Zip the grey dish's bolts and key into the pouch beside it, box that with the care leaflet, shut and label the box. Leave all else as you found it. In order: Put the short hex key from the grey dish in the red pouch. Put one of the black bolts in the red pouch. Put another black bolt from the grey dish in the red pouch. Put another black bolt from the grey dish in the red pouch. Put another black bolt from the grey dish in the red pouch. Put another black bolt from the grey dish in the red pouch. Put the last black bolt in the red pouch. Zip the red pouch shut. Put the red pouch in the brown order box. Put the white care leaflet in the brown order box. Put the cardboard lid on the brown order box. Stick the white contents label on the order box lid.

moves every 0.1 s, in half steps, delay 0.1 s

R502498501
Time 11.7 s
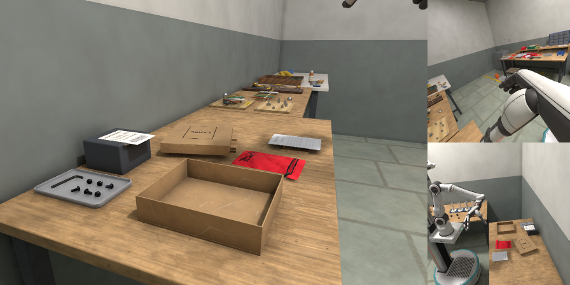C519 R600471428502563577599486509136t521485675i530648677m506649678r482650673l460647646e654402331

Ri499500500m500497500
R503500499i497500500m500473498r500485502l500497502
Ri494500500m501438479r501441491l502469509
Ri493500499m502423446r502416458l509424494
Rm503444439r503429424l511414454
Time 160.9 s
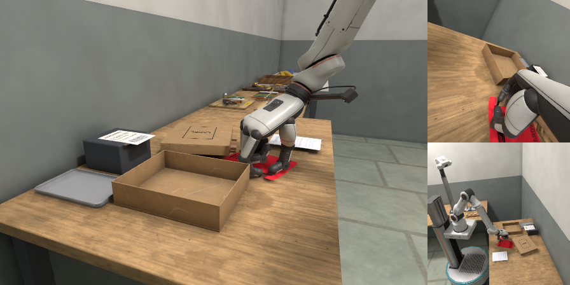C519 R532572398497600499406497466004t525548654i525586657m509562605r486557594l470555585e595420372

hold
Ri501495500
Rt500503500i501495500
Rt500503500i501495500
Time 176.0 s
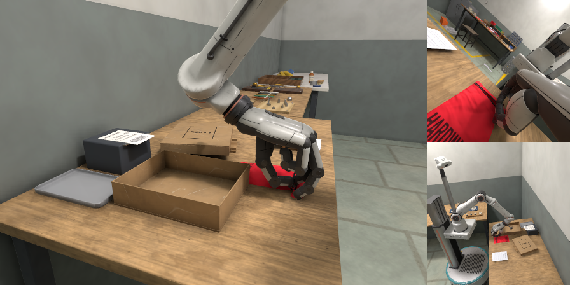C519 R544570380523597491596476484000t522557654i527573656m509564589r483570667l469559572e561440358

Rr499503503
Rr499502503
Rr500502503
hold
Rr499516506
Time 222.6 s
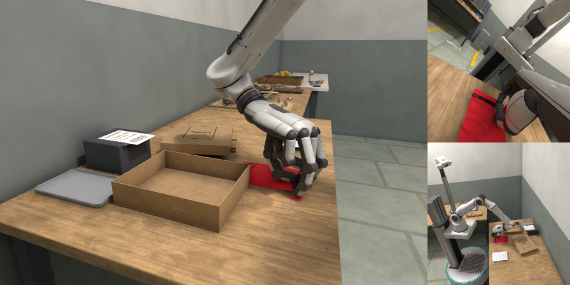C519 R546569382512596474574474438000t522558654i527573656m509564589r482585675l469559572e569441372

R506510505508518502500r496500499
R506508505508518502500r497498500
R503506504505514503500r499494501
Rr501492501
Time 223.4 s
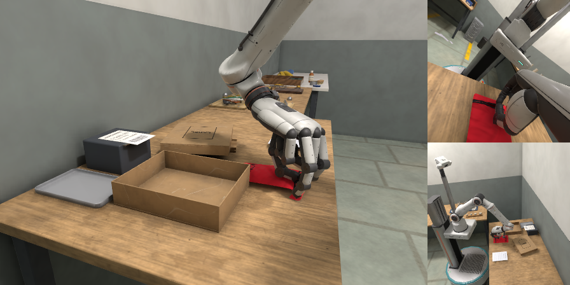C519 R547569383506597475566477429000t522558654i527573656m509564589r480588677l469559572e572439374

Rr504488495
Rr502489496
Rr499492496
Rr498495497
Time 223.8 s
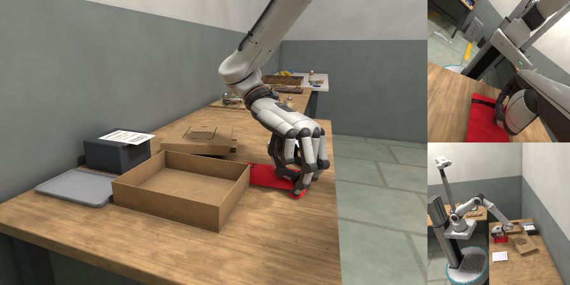C519 R547569383506597475566477429000t522558654i527573656m509564589r483583674l469559572e572439374

R500510500505502498500r497497498
Rr496502501
Rr496505503
Rr498506504
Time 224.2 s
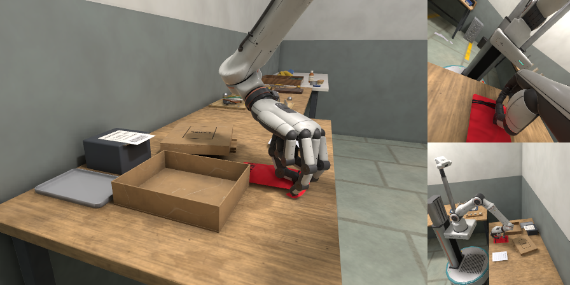C519 R548570383507597476566478428000t522558654i527573656m509564589r479580672l469559572e572439374

Rr501506504
R499508497r502507504
Rr502508504
Rr503509504
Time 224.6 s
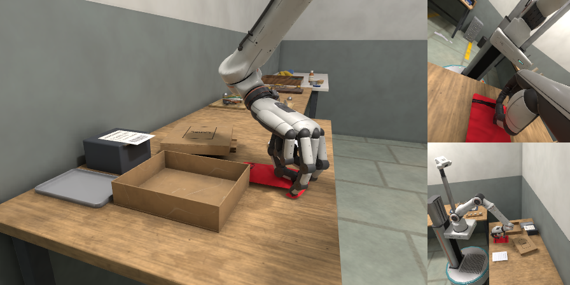C519 R547569383506597476566478428000t522558654i527573656m509564589r480583673l469559572e572439374

Rr502509504
Rr502510501
Rr500508499
Rr499508499
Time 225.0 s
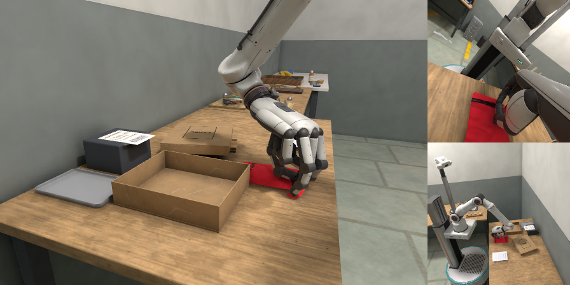C519 R547569383506597476565478428000t522558654i527573656m509564589r483587674l469559572e572439374

Rr497508499
Rr495510501
Rr493513502
Rr494512503
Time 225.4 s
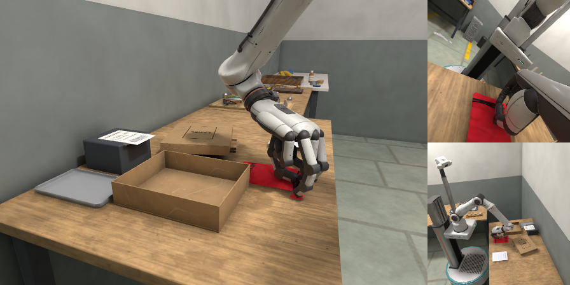C519 R547570383507597477565478428000t522558654i527573656m509564589r480595672l469559572e572439374

Rr498507503
Rr503499502
Rr506493502
Rr506493502
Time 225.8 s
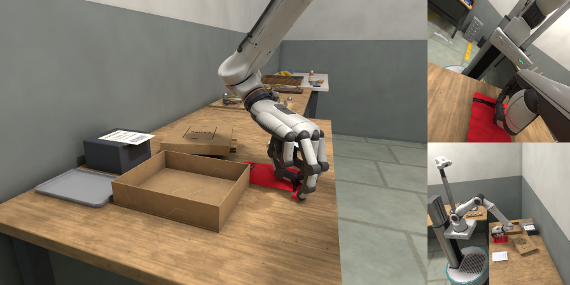C519 R547570383507597477565478428000t522558654i527573656m509564589r477601675l469559572e572439374

Rr506491500
Rr505487498
R504508502504504500500r503486496
R505506504507512503500r500488496
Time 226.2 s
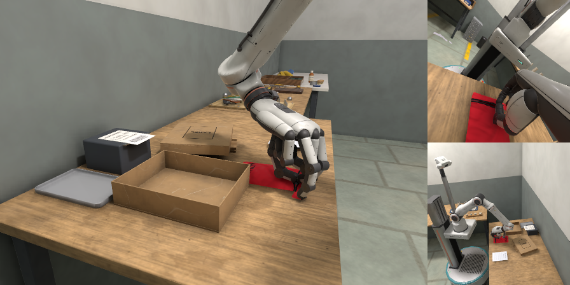C519 R547570383507597476565477428000t522558654i527573656m509564589r484596675l469559572e572439374

R504506506511518505500r497492497
R504504506511522505500r496498498
R504504506509520504500r495505500
Rr494512502
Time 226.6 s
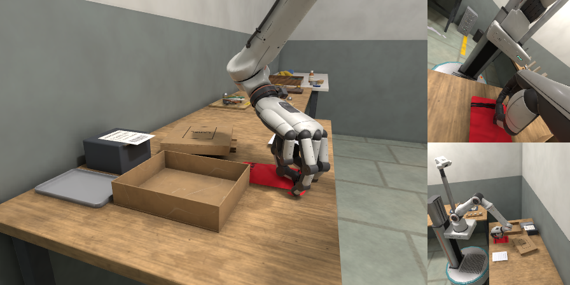C519 R548570384501598480556483419000t522558654i527573656m509564589r480589671l469559572e577435375

Rr496514504
Rr500513503
Rr504508503
Rr501514501
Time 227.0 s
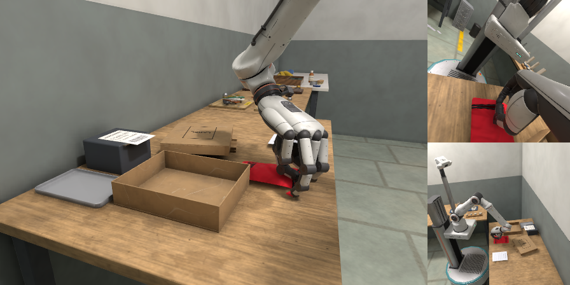C519 R547570385499598481554484417000t522558654i527573656m509564589r478600673l469559572e577434375

Rr498513501
Rr494511499
Rr493506499
Rr494499499
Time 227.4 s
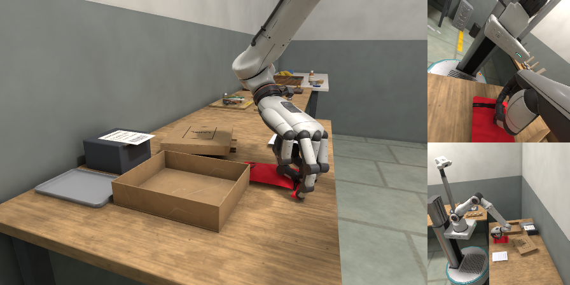C519 R548570385500598481554484417000t522558654i527573656m509564589r475612673l469559572e577435375

Rr498490499
Rr502486499
hold
hold
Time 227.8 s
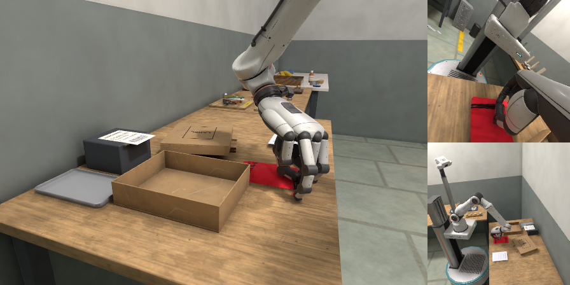C519 R548570384500598482554485417000t522558654i527573656m509564589r473604672l469559572e577434375

hold
R504504506505516503500
R506506512509530504500
R504506511509522504500
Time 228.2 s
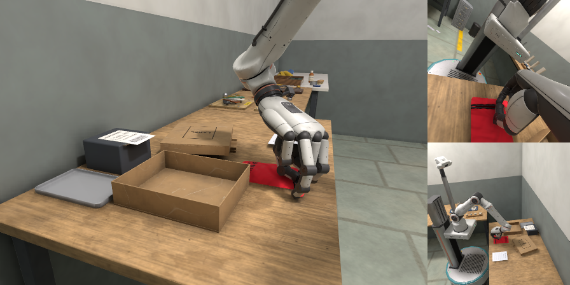C519 R548570385497599483548487413000t522558654i527573656m509564589r473604672l469559572e580432376

R502506505506508501500
hold
hold
R499504502494496504500
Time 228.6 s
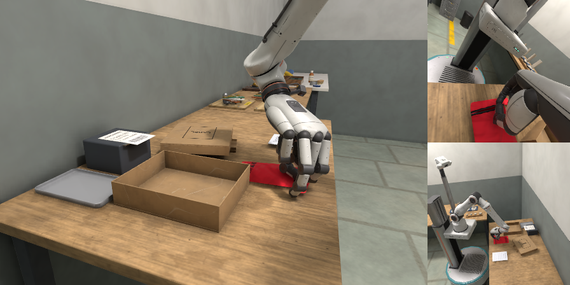C519 R548570386495599485543488410000t522558654i527573656m509564589r473605672l469559572e581432376

R501500503485492508500
R504494500482490509500
R504490500484490510500
R503494499490494506500
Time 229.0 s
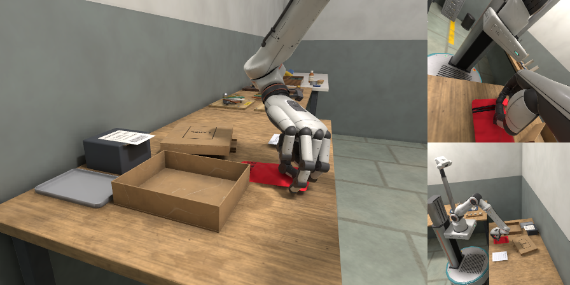C519 R548569386490596473549481415000t522558654i527573656m509564589r474599672l469559572e581435379

R501498498496498503500
hold
hold
Rr505493500
Rr506493502
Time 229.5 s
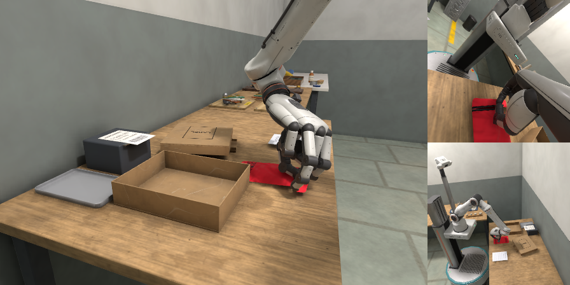C519 R548569385488595470551480416000t522558654i527573656m509564589r474599672l469559572e580435380

Rr505493502
Rr503493501
Rr502491500
Rr502490499
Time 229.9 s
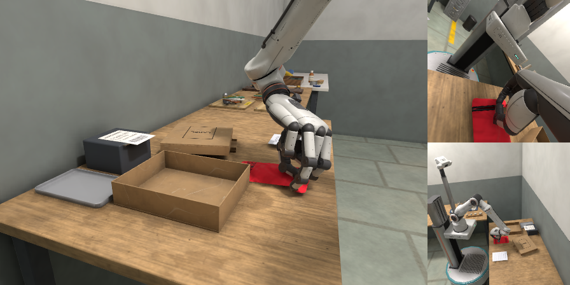C519 R548569385488595470551480416000t522558654i527573656m509564589r481589674l469559572e580435380

Rr501492499
hold
hold
R500500500500486500500
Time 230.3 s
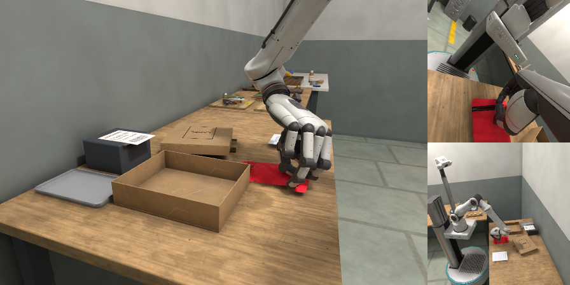C519 R548569385488595470551480416000t522558654i527573656m509564589r482580673l469559572e580435380

R499500502499470502500
R497500501497466501500
R499498502500466500500
R500500500500466500500
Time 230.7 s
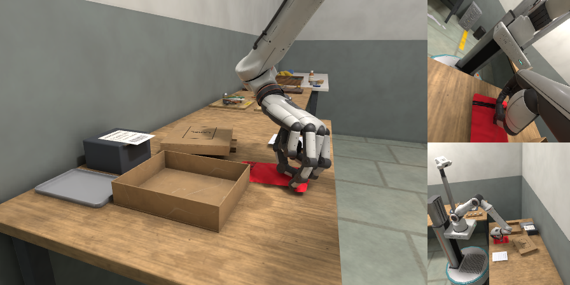C519 R548569385494594467567479429000t522558654i527573656m509564589r482580673l469559572e576438378

R500500500500466500500
R499500502500466500500
R499498502500466500500
R499500502500468500500
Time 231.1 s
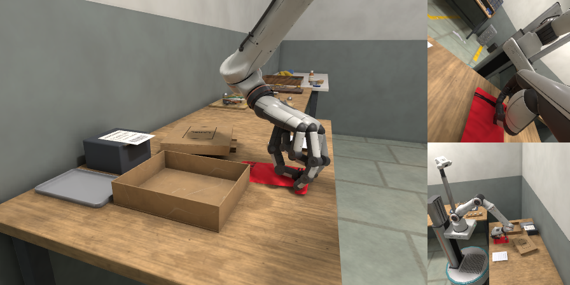C519 R548569386503594466584479449000t522558654i527573656m509564589r482580673l469559572e571440374

R498500499500470500500
R500498500502482501500
R501498498502494501500
R503498499
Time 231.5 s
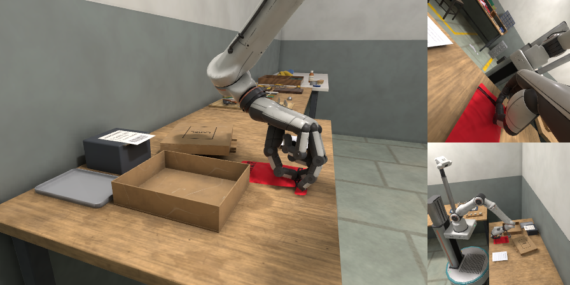C519 R548569386508594467591480465000t522558654i527573656m509564589r482580673l469559572e569440371

hold
hold
R501496498512500499500
R500492496527500495500
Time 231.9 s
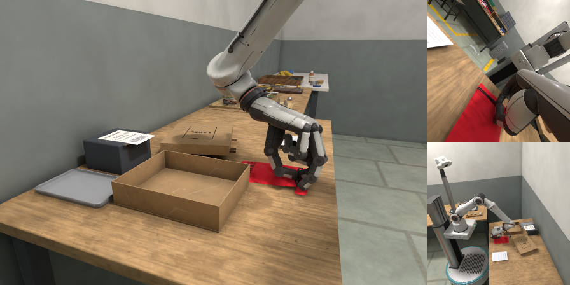C519 R548569386508594468591480465000t522558654i527573656m509564589r482580673l469559572e569439370

R500492496529498494500
R501494498527498495500
R501500498517500497500
R501506498
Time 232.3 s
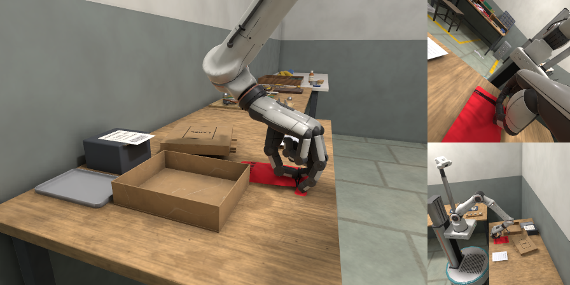C519 R548568387512599488591484462000t522558654i527573656m509564589r482580673l469559572e569435364

hold
R502506501
hold
hold
